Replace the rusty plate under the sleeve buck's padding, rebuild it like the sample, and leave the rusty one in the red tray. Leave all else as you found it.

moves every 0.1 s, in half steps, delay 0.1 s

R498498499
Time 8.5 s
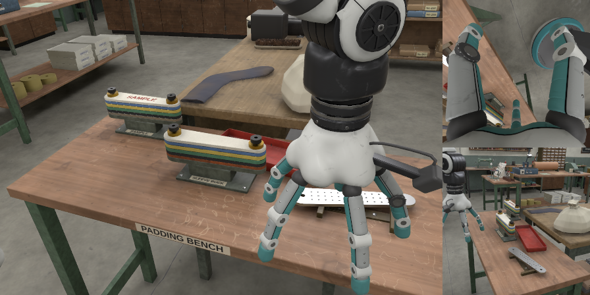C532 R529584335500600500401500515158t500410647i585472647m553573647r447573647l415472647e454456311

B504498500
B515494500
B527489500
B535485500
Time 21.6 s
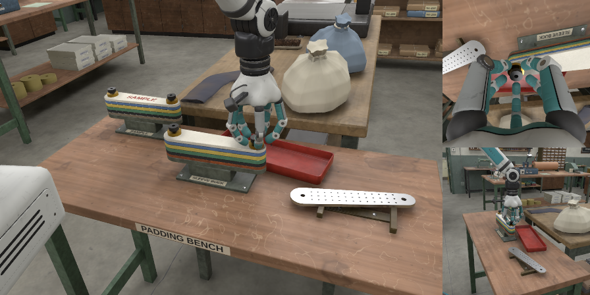C532 R513601421500600500502500600038t500473646i526492647m516522646r484522646l474492646e462472363

R498498499500602500500
R498498499500602500500
R499498497500602500500
R499498497501604498500
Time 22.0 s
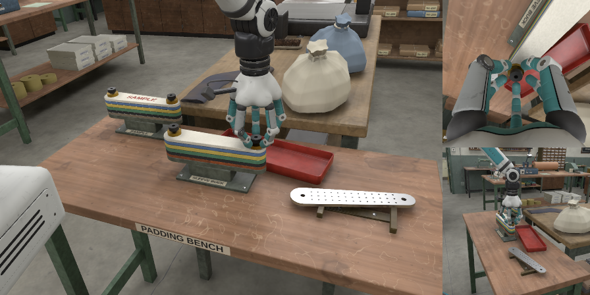C532 R513601421500600500571500570038t500473646i526492647m516522646r484522646l474492646e462472363

R499498497501604498500
R498498499502602501500
R499498497502602501500
R501498498500604500500
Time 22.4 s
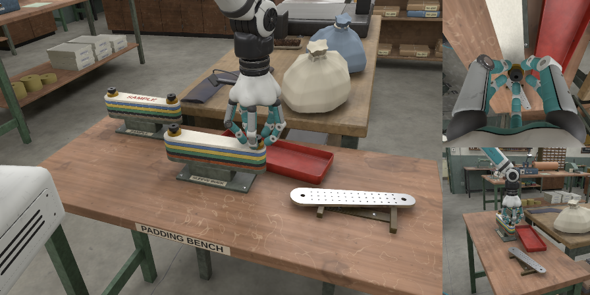C532 R513601421500600500599500510038t500473646i526492647m516522646r484522646l474492646e462472363

R499496497500604500500
R498498499500602500500
R498498499500602500500
R498498499500602500500
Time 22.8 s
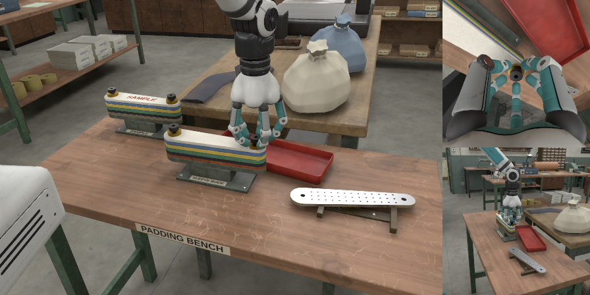C532 R513601421500600500572500431038t500473646i526492647m516522646r484522646l474492646e462472363

R499498497501604498500
R499498497501604498500
R498498499500602500500
R498498499500594500500
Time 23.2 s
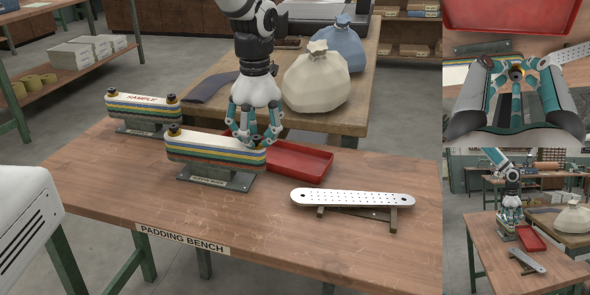C532 R513601421500600500503500400038t500473646i526492647m516522646r484522646l474492646e462471363

R499498497500576500500
R499496497500552500500
R501498498500524500500
R500498500
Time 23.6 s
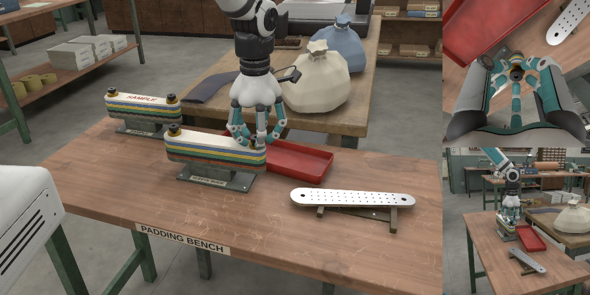C532 R513601421500600500449500414038t500473646i526492647m516522646r484522646l474492646e462471363

hold
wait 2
R499498497
R497496497
hold
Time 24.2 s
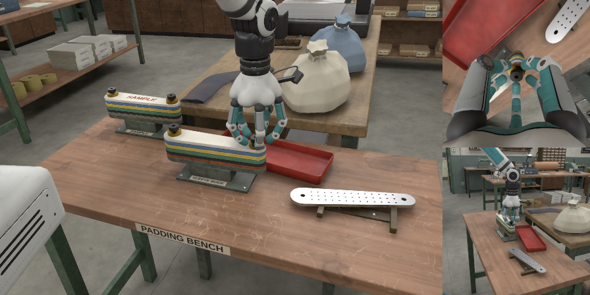C532 R513601421500600500447500415038t500473646i526492647m516522646r484522646l474492646e462472363

hold
R499498497
hold
Ri499500500r501499500
Rt500504500i495501500m498497500r503496500l504501500
Rt500507500i492502500m495494500r505494500l507502500
Rt500510500i490503500m494491500r506492500l510503500
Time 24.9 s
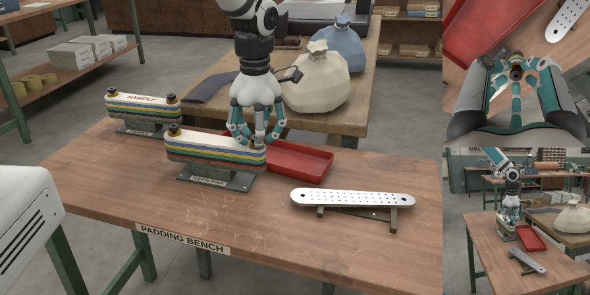C532 R513601421500600500447500415037t500474646i525492647m516522646r485521647l475492646e462471363

Rt500502499i496501498m498497498r502496498l503501498
R499498497500496500500t500508496i487504493m492489493r508489493l512504493
R499498497500492500500t500514492i480507487m488484488r512483488l520506488
R498498499501474498500t500517491i477508485m487482487r514481486l523508486
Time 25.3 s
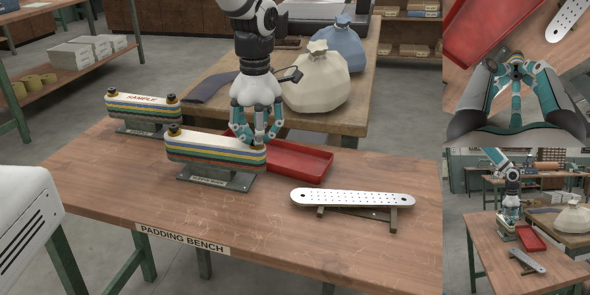C532 R513601421500600500448500415021t500480645i517494646m511515645r489514645l482494645e462471363

R498496499501452498500t500516491
R499496497500428500500i477506485m487482487r514482486l521509486
R499496497499410502500t500516490i476506484m486482485r515481484l522510485
R499496497500400500500t500517490i475506483m485481485r515480484l523510484
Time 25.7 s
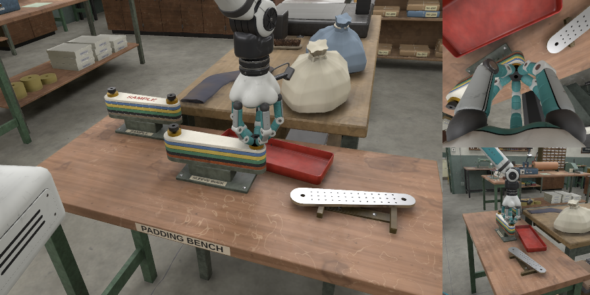C532 R513601421501600500479500402018t500483645i516496645m511513644r490513645l484493645e462471363

R499496497500396500500
R499496497500396500500i475506483
R499496497500398500500l523511484
R497496497500398500500
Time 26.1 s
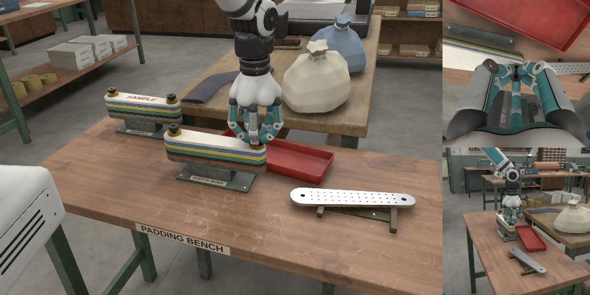C532 R513601421500600500552500415018t500483645i516496645m511513644r490513645l484493645e462471363

R497496497500396500500
R499496497500396500500
R499496497500396500500i474505483m484482484
R499496497500396500500
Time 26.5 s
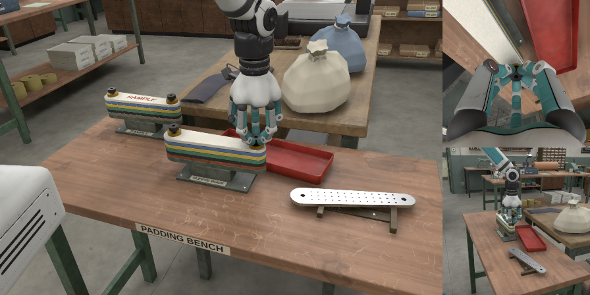C532 R513601421500600500597500475018t500483645i516496645m511513645r491514645l484494645e462471363

R499496497500398500500
R499496497500398500500
R499496497500396500500
R499496497498396499500
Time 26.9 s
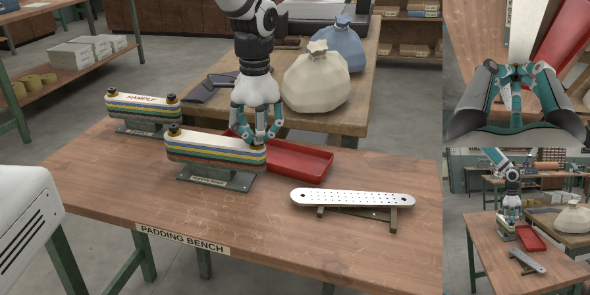C532 R513601421500600500587500550018t500483645i516495645m511513645r491514645l484494645e462471363

R499496497498398499500
R499496497500398500500
R499496497500396500500
R499496497500396500500
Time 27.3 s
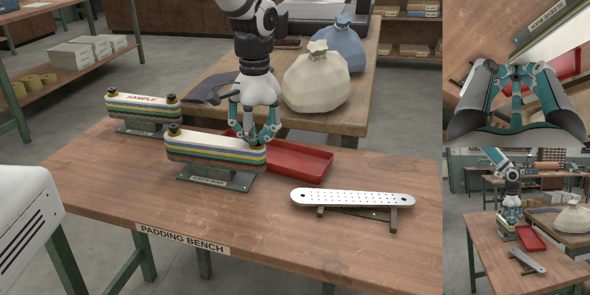C532 R513601421500600500537500593018t500483645i516495645m511513645r491514645l484494645e462471363

R499496497500396500500t500517489i474504483m483482484r515479483
R499496497500396500500
R499496497500398500500
R499496497500398500500
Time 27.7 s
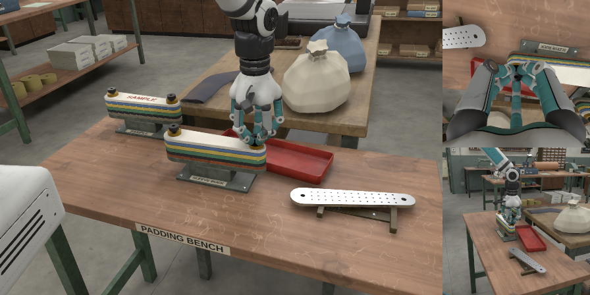C532 R513601421500600500452500588018t500483645i516495645m510514645r490514645l483494645e462471363

R499496497501396498500
R499496497501396498500
R499496497498396499500
R499496497498398499500
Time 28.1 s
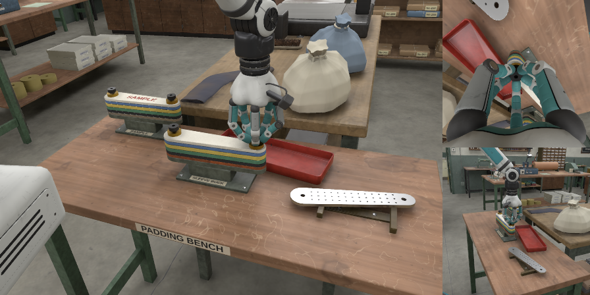C532 R513601421500600501405500530018t500483645i516495645m510514645r490514645l483494645e462471363

R499496497500398500500
R499496497500404500500
R499496497500422500500
R499496497500446500500i475503483m484482485l523512483
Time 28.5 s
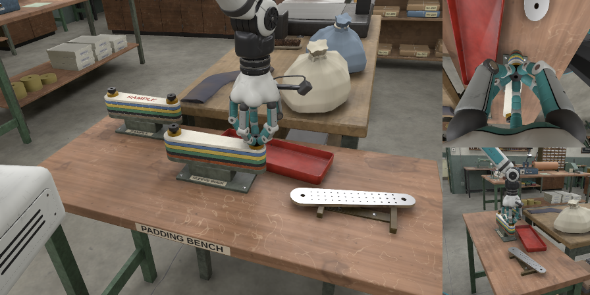C532 R513601421500600500410500457018t500483645i515495645m510514645r490514645l483494645e462471363

R499496497501472498500
hold
hold
Rt500515491i479504487m486485488r513482486l520510487
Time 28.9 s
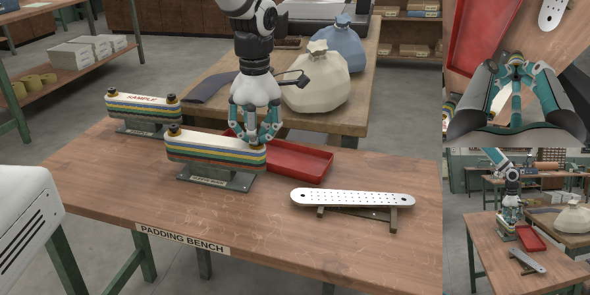C532 R513601421501600500424500436018t500483645i515495645m510514645r490514645l483494645e462471363

R499496497500502500500t500506497i490501495m494493496r506492495l509504495
Rt500499500i500499500m500499500r500499500l500500501
Rm500501500r500501500l499500500
R498498499500504500500t500500499i500500499m500501499r500501499
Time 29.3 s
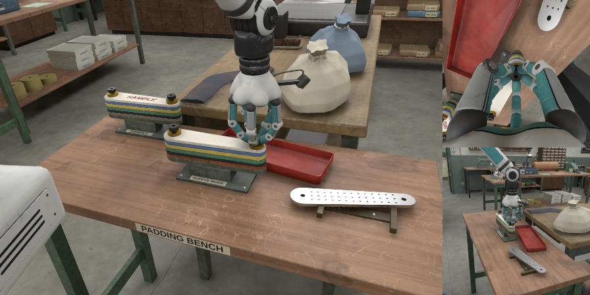C532 R513600421500600500423500436021t500481645i517494646m511514645r490515646l482494646e462471363

R498498499500510500500t500500499i500500499m500501499r500501499l500500499
R499498497500528500500t500499499i502500499m501502499r499501499l499500499
R499498497500548500500t500495500i506498500m503504500r496505500l495498500
R499498497500574500500t500493501i507498501m504505501r496505501l493498500
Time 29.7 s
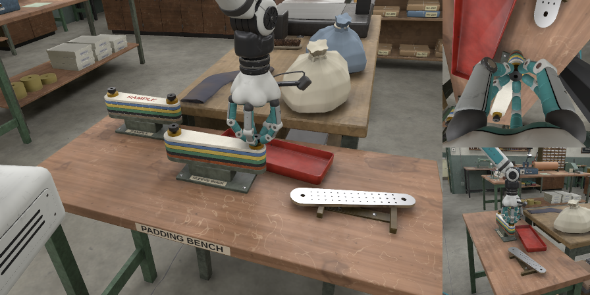C532 R513600421500600500414500449024t500480645i518494645m512516645r489516645l481493645e462471363

R498498499502594501500l495498501
R498498499502602501500t500497501i504499501m502503501r498503501l497499501
R498498499500602500500t500499501m501502501
R499498497500602500500r499501501
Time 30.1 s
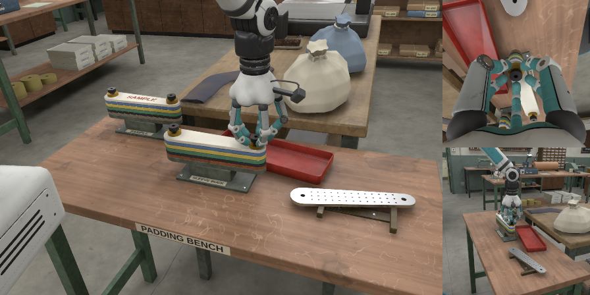C532 R513600421500600500401500515036t500473646i525492646m515521646r485521646l475492646e462471363

R499498497500604500500
R499498497500604500500
R498498499500602500500
R498498499500602500500
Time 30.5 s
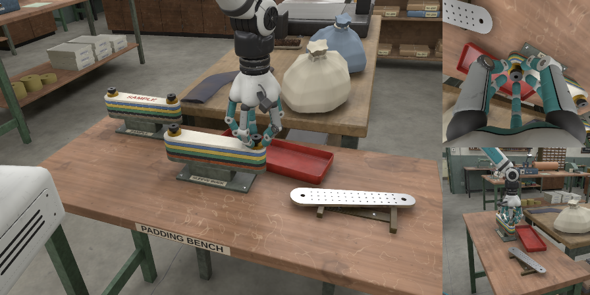C532 R513600421500600500439500580038t500473647i525492646m516521646r485522647l475491646e462471363

R498498499500604500500
R499498497500604500500
R501498498500602500500
R501498498500602500500
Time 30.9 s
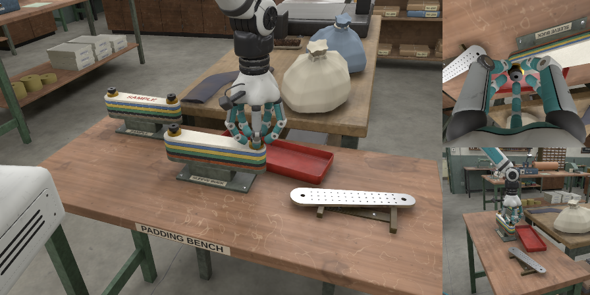C532 R513600421500600500512500599038t500473647i525492646m516521646r484522647l475491646e462471363

R498498499500604500500
R498498499500604500500
R499498497502602501500
R499498497503602499500
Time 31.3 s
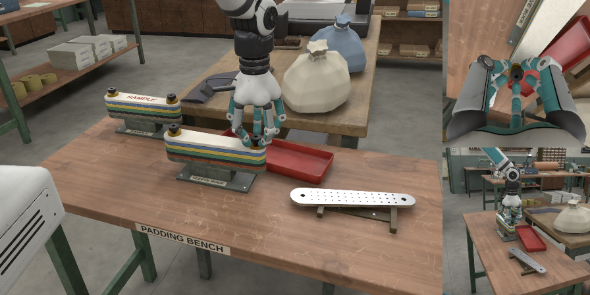C532 R513600421500600500578500563038t500473647i525492646m516521646r484522647l475491646e462471363

R499498497500604500500
R498498499500604500500
R498498499500602500500
R499498497500602500500
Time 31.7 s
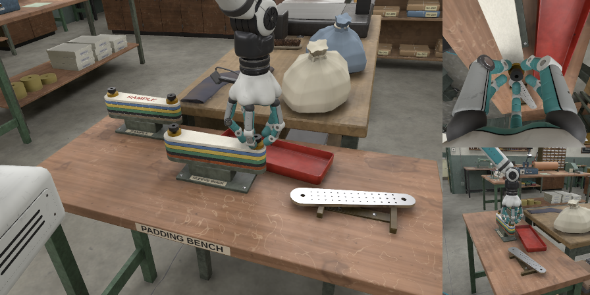C532 R513601421500600500600500491038t500473647i525492646m516522646r484522647l475491646e462471363

R499498497500604500500
R501498498500604500500
R498498499501602498500
R498498499501602498500
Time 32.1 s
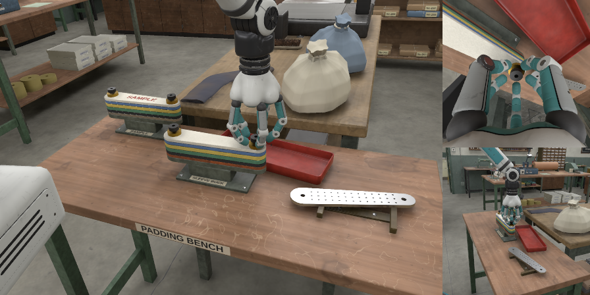C532 R513601421500600500565500424038t500473647i525492646m516522646r484522647l475491646e462471363

R498496499500604500500
R499498497502604501500
R499498497500602500500
R499498497500594500500
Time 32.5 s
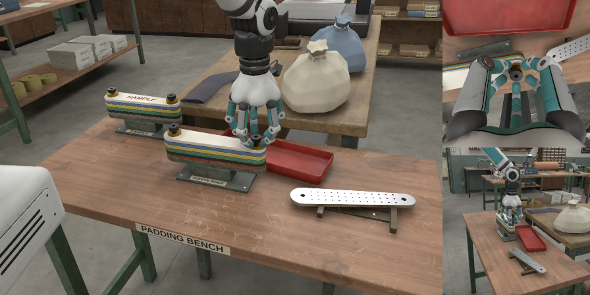C532 R513600421500600500494500400038t500473647i525492646m516522646r484522647l475491646e462471363

R498498499500576500500
R499498497501552498500
R499498497501524498500
R498498499500506500500
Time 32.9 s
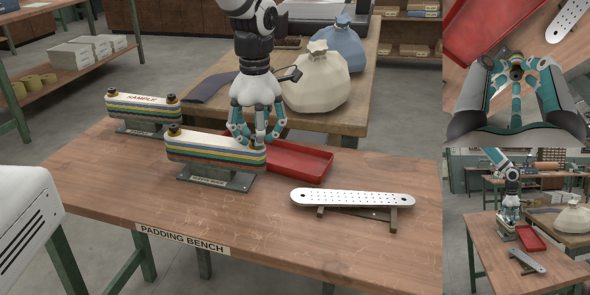C532 R513600421501600500447500415038t500473647i525492646m516522646r484522647l475491646e462471363

hold
hold
Rt500503500i498501500m499498500r502497500l502501500
R499498497500498500500t500507500i495502500m497495500r504494500l505502500
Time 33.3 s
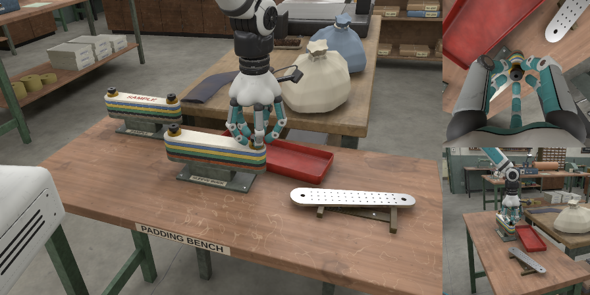C532 R513600421500600500447500415038t500473647i525492646m516521646r484522647l475491646e462471363

R499498497500496500500t500510500i491503500m495493500r505492500l508503500
R501498498500490500500t500505500i491503500m494492500r503495500l509503500
R501498498500472500500t500505500i495501500m497496500r503495500l504502500
R499498497500452500500t500500499i499500500m497497500r501499500l504501500
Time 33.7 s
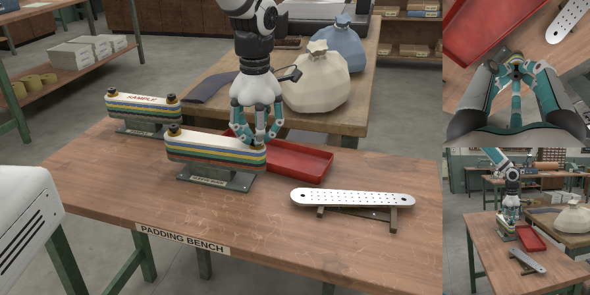C532 R513600421500600500452500412022t500481647i518495647m511515647r488516647l482494647e462471363

R498498499500426500500t500509495i490503494m494492494r508490493l510503494
R498498499500406500500t500516491i479506487m488483487r514482486l520507487
R499498497500398500500t500522487i472509480m484477480r518476479l527509480
R499496497500398500500m484478481
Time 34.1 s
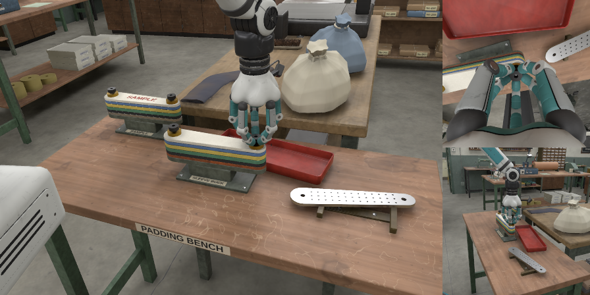C532 R513601421500600500509500400018t500482646i517494646m510513646r489514646l484495646e462471363

R499496497500398500500
R499496497500396500500l525507482
R499496497500396500500r518478481
R499496497500396500500
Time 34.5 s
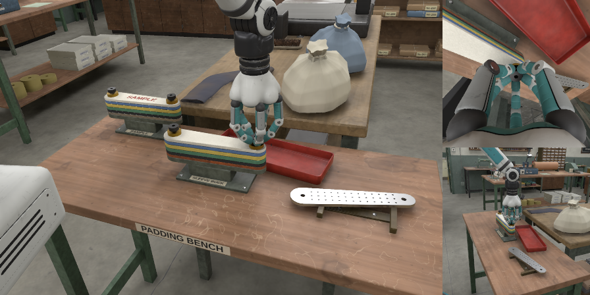C532 R513601421500600500569499428018t500483646i516494646m510513646r489513646l484495645e462471363

R499496497500398500500
R499496497500398500500
R499496497500396500500
R499496497500396500500
